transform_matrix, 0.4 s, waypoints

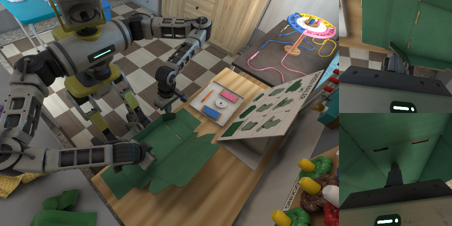R 472 -85 18, 2 47 -88, -100 -1 -3, 0. L 387 102 43, 16 -1 -99, -3 -100 1, 0. Base. Camera 676 -243 687, -36 44 -82, 72 69 6
right matrix: 0.019 -1.000 0.019 0.472 -0.881 -0.008 0.474 -0.085 -0.474 -0.025 -0.880 0.018; gripper: 0.000
left matrix: 0.987 -0.030 0.157 0.387 -0.028 -1.000 -0.013 0.102 0.157 0.008 -0.988 0.043; gripper: 0.000
base: 0.000 0.000 0.000

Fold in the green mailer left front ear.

right matrix: 0.012 -1.000 -0.003 0.469 -0.884 -0.012 0.468 -0.086 -0.468 -0.003 -0.884 0.001
left matrix: 0.993 -0.020 0.116 0.404 -0.019 -1.000 -0.006 0.044 0.116 0.004 -0.993 0.046
base: -0.001 0.000 0.000
